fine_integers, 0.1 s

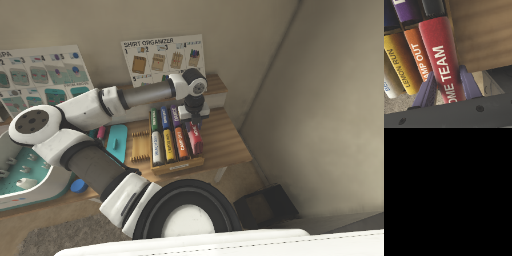R 595 -35 202, 0 -1 -100, 17 -99 1, 39. Base. Camera 245 -5 643, 62 -4 -78, -7 -100 0
59503,-3496,20167,31221,2664,57,3857,0,0,0

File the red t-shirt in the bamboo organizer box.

59503,-3496,19967,31220,2662,56,2558,1,0,0
